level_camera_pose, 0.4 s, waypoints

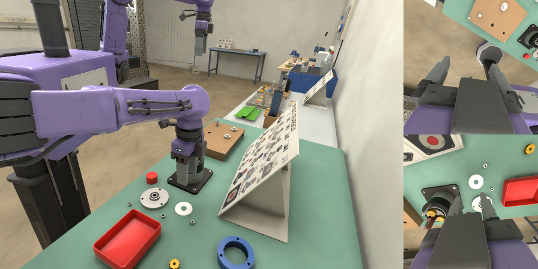R -16 373 467, 0 100 0, -43 0 -90, 44. L 4 104 1008, 0 100 0, -17 0 -99, 94. Base. Camera 488, 3 46 89, 100 -7 0
R496593367500600500457500410044 L501526502500600500483500401094 B500500500

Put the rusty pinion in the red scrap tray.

R498577389500600500475500403044
